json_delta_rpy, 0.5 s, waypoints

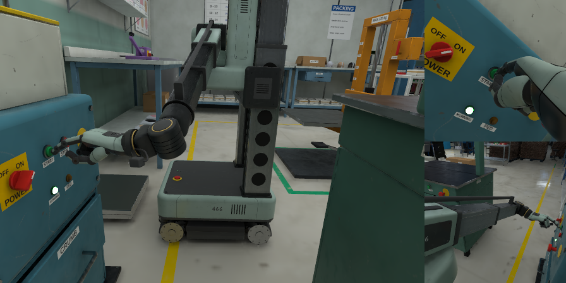R 361 716 602, 63 -12 -77, 75 -15 64, 0, tips 32 78 95, 29 108 121, 6 40 64, -10 38 59. Camera 65 1289 851, -3 -96 -29, -100 2 4

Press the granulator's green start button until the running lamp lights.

{"arm": {"position": {"x": 0.1, "y": 0.3, "z": 0.0}, "rotation": {"roll": 0.0, "pitch": 0.2, "yaw": 0.0}, "thumb": {"thumb_x": -0.1, "thumb_y": -0.1, "thumb_z": 0.2}, "index": {"index_x": 1.0, "index_y": 4.0, "index_z": -1.0}, "middle": {"middle_x": 0.0, "middle_y": 0.2, "middle_z": 0.3}, "ring": {"ring_x": 0.0, "ring_y": 0.0, "ring_z": -0.1}}}
